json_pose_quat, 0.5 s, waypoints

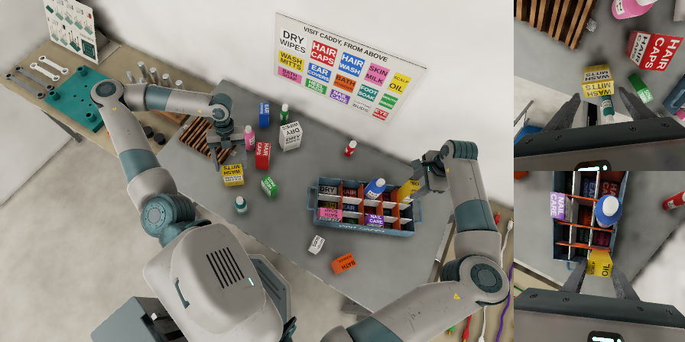R 764 -179 940, 0 0 -100, 78 63 0, 54. L 349 350 938, -21 -27 -94, 80 -60 0, 94. Base. Camera 116 -85 1890, 27 33 -90, 73 -68 -3
{"right": {"position": [0.764, -0.179, 0.940], "rotation": [0.000, -0.431, -0.902, 0.000], "gripper": 0.054}, "left": {"position": [0.349, 0.350, 0.938], "rotation": [0.077, 0.880, 0.442, -0.156], "gripper": 0.094}, "base": [0.000, 0.000, 0.000]}

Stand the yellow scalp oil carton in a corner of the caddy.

{"right": {"position": [0.764, -0.179, 0.925], "gripper": 0.051}, "left": {"position": [0.349, 0.351, 0.902], "rotation": [0.081, 0.879, 0.443, -0.156], "gripper": 0.088}}
